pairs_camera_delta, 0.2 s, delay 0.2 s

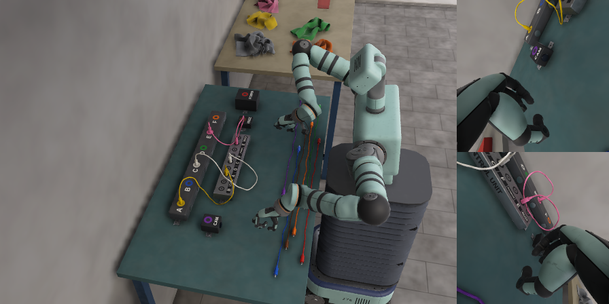R 249 -98 1982, 6 48 88, -96 -22 19, 11, tips 15 22 91, 14 57 91, 5 36 63. L 129 281 1602, -7 88 46, 97 16 -16, 11, tips 14 -22 90, 14 -56 91, 6 -36 63. Base. Camera 2275, -5 -72 -69

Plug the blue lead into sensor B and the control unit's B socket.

R: position x=+51 y=+40 z=+8 rotation rx=+11.7 ry=+2.6 rz=-5.1 grip=+1 thumb thumb_x=+1 thumb_y=+0 thumb_z=+0 index index_x=+0 index_y=+0 index_z=+0 middle middle_x=+0 middle_y=+0 middle_z=-1 | L: position x=+27 y=+75 z=-43 rotation rx=-11.8 ry=-1.1 rz=+1.5 grip=+1 thumb thumb_x=+0 thumb_y=+0 thumb_z=+0 index index_x=+0 index_y=+0 index_z=+0 middle middle_x=+0 middle_y=+0 middle_z=+0 | base forward=+0 left=+0 turn_left=+0.0
